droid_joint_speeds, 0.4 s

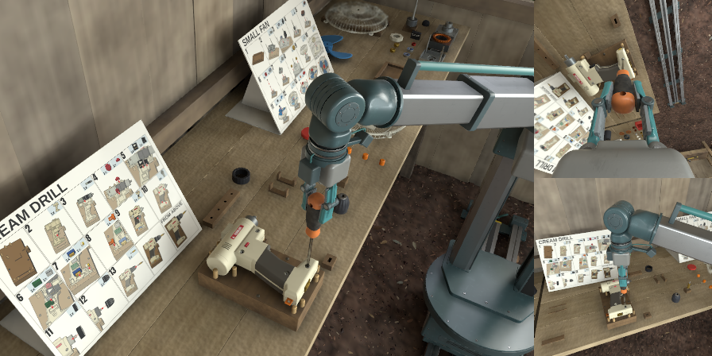R joints 35 105 189 189 0 -105 167, 713 -464 263, 0 0 -100, 37 93 0, 31. Torso joints 607. Base. Camera 1345 -275 920, -67 -31 -67, -46 89 5

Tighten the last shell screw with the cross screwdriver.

[0.00, 0.02, 0.003, 0.003, 0.00, -0.03, -0.85, 0.77, 0.000, 0.000, 0.000, 0.000]
